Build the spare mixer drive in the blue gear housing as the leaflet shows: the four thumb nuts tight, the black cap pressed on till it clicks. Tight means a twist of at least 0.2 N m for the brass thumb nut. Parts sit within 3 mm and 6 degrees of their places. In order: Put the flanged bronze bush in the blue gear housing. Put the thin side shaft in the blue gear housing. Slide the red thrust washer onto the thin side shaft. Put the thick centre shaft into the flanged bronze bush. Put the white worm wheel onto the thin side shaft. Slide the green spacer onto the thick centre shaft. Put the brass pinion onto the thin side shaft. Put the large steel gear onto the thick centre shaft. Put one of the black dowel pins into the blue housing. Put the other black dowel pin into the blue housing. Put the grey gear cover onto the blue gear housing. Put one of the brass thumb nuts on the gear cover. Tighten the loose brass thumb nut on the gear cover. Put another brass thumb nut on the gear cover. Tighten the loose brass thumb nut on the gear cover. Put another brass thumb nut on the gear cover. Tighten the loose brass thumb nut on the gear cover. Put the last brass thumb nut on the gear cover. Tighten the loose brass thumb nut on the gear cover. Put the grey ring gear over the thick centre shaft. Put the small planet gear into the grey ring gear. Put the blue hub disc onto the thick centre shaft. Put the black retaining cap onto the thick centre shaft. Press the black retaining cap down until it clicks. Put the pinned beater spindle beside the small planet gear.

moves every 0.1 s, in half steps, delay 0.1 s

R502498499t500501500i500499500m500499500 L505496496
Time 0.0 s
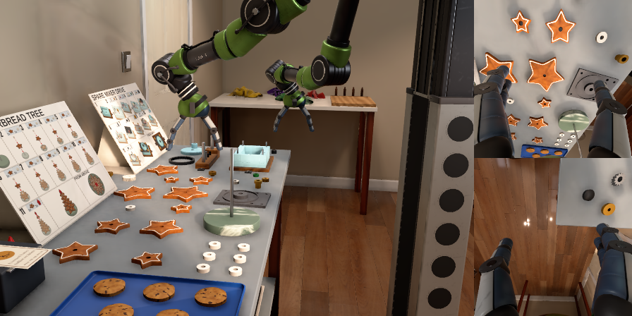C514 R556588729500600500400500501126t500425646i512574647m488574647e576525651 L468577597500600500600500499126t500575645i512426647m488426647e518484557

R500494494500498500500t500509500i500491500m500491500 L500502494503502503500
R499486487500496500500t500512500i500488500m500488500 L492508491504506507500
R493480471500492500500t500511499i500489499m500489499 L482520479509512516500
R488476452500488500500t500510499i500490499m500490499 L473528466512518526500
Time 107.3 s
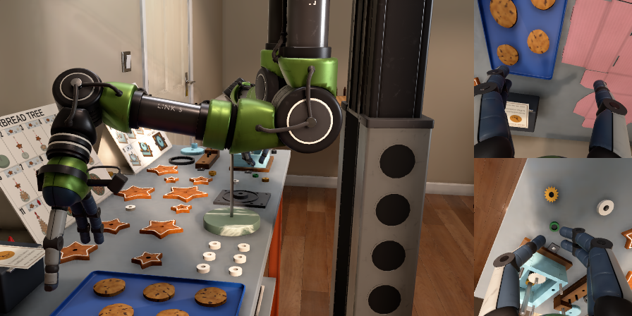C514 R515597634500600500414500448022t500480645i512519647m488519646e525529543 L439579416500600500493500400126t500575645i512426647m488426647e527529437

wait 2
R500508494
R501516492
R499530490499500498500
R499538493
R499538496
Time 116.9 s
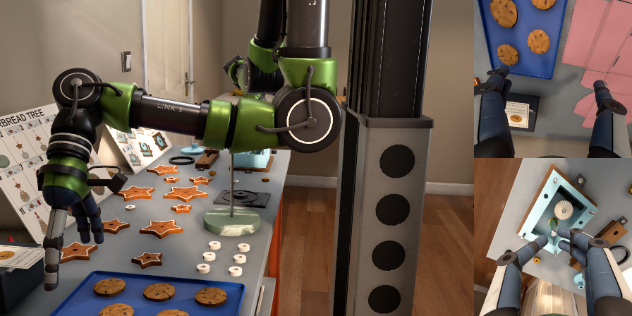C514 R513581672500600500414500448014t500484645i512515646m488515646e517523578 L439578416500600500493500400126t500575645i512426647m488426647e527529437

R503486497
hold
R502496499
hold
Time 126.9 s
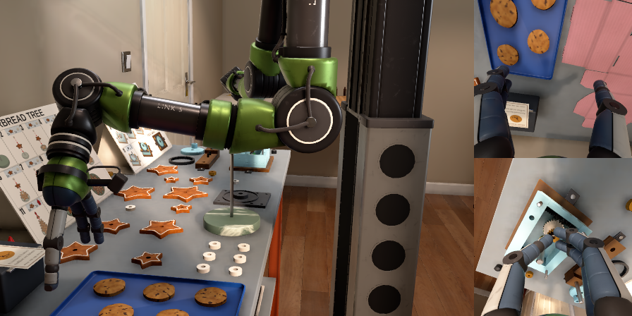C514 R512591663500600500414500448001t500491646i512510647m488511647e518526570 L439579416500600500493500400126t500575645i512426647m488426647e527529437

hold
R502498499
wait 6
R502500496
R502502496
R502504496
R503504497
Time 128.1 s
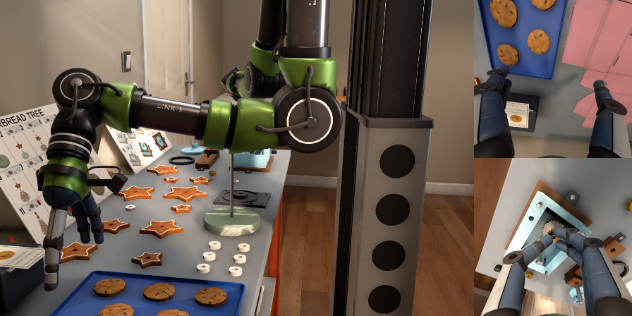C514 R512591662500600500414500448001t500491646i512510647m488511647e518526570 L439579416500600500493500400126t500575645i512426647m488426647e527529437

R502504499
R502504499
R502504499
hold
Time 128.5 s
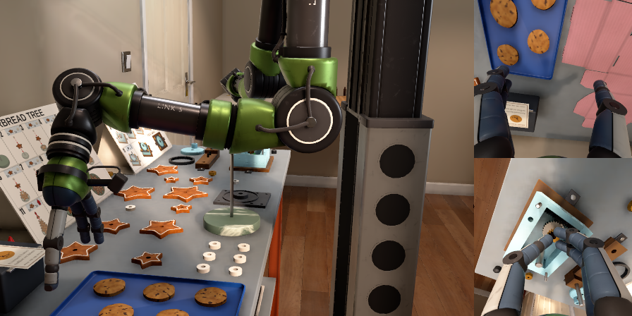C514 R512592662500600500414500448001t500491646i512510647m488511647e518526570 L439579416500600500493500400126t500575645i512426647m488426647e527529437

hold
hold
R503502497
R503506497
R502508499
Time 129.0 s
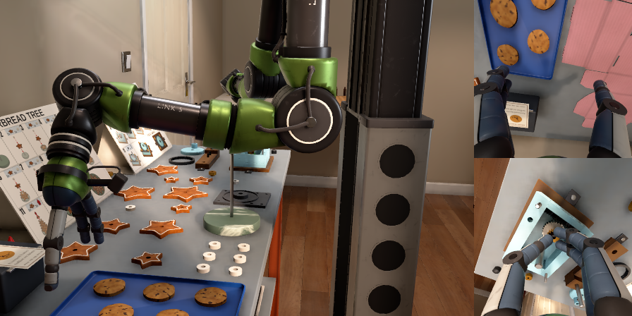C514 R512592662500600500414500448001t500491646i512510647m488511647e518526570 L439579416500600500493500400126t500575645i512426647m488426647e527529437

R502506499
hold
hold
hold
hold
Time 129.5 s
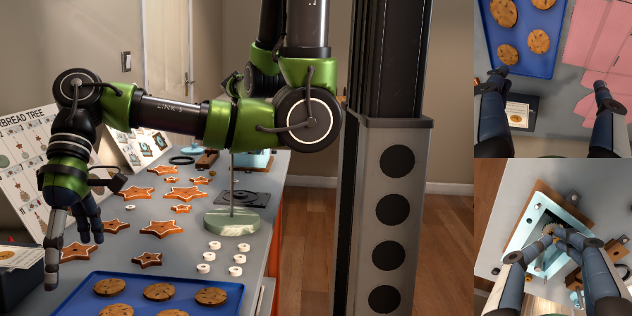C514 R512594662500600500414500448001t500491646i512510647m488511647e518526570 L439579416500600500493500400126t500575645i512426647m488426647e527529437

Rt500502499i500498499m500498499
R502500499t500497499i500502499m500502499
Rt500493500i500505500m500504500
Rt500492500i500506500m500505500
Rt500495500
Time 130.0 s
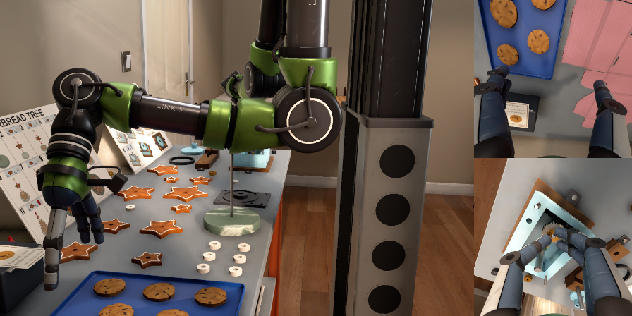C514 R512594662500600500414500448008t500487645i512512646m488513646e518526570 L439579416500600500493500400126t500575645i512426647m488426647e527529437

Rt500498500i500502500
R503494497
R503490497
R503482497
R503474497
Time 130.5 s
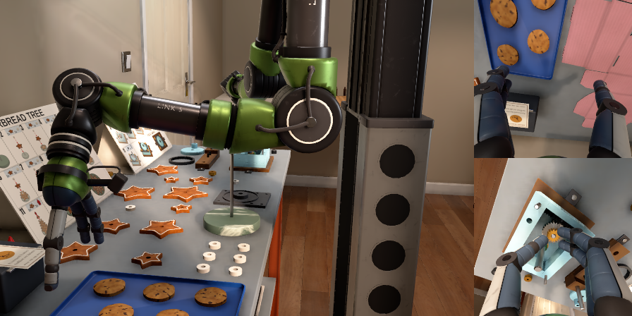C514 R512594662500600500414500448014t500484645i512515646m488515646e518526570 L439579416500600500493500400126t500575645i512426647m488426647e527529437

R502470499
R502470499
R502478499
R502484499
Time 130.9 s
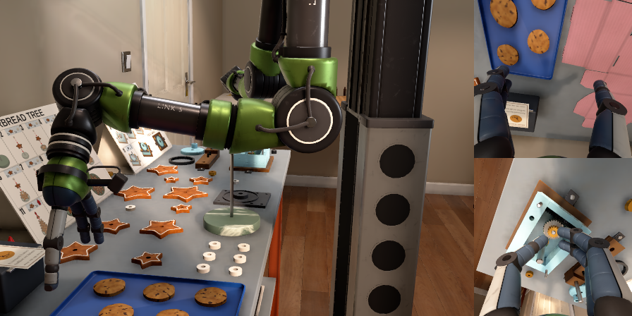C514 R512589662500600500414500448014t500484645i512515646m488515646e518526570 L439579416500600500493500400126t500575645i512426647m488426647e527529437

hold
hold
hold
hold
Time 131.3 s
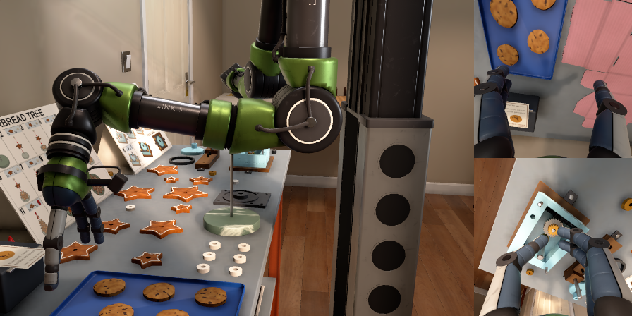C514 R512588662500600500414500448014t500484645i512515646m488515646e518526570 L439579416500600500493500400126t500575645i512426647m488426647e527529437

R495490494500498500500t500491500i500509500m500509500
R484482490500494500500t500483500i500517500m500517500
R462478480500488500500t500481500i500519500m500519500
R440476470500480500500
R413478459500470500500
